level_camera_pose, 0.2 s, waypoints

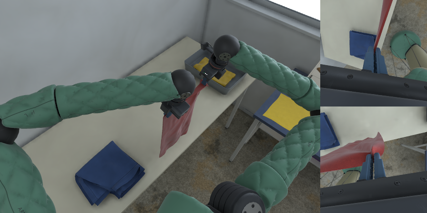R 190 685 632, -16 97 16, 71 0 71, 5. L 25 685 467, -16 97 16, 68 23 -69, 3. Base. Camera 1219, 0 81 59, 100 1 0
R547671408484597516571500571005 L506671367484597516568523431003 B500500500

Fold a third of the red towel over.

R554676403482597518571501570006 L512676361482597518568525432000 B500501500
